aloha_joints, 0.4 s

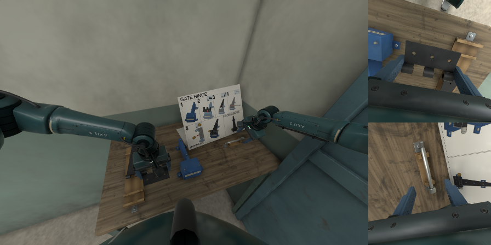R joints 80 50 -100 76 -96 53 -81, 593 -322 77, 32 10 -94, 89 31 34, 60. L joints 96 35 -115 118 -97 68 -77, 369 118 102, 1 0 -100, -33 94 0, 100. Torso joints 480. Base. Camera 115 0 568, 77 0 -64, 0 -100 0
[1.673, 0.605, -2.015, 2.056, -1.687, 1.194, -1.349, 0.91, 1.403, 0.868, -1.737, 1.319, -1.673, 0.920, -1.408, 0.55, 0.480, 0.000, 0.000, 0.000]

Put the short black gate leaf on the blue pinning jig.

[1.613, 0.306, -1.927, 1.732, -1.601, 1.225, -1.394, 0.82, 1.397, 0.866, -1.739, 1.314, -1.674, 0.912, -1.409, 0.55, 0.484, 0.000, 0.000, 0.000]
